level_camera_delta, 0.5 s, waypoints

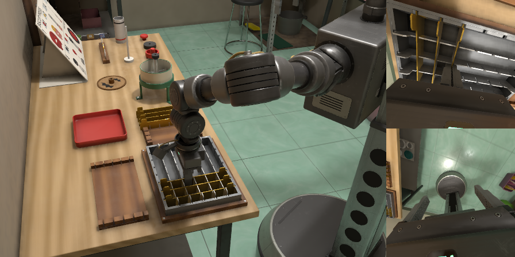R 339 493 1451, 0 100 0, 68 0 73, 110. L -12 801 868, 0 100 0, -27 0 96, 1. Camera 826, 0 58 81, 100 0 0

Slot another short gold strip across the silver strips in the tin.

R500500500 L500486500500500500510
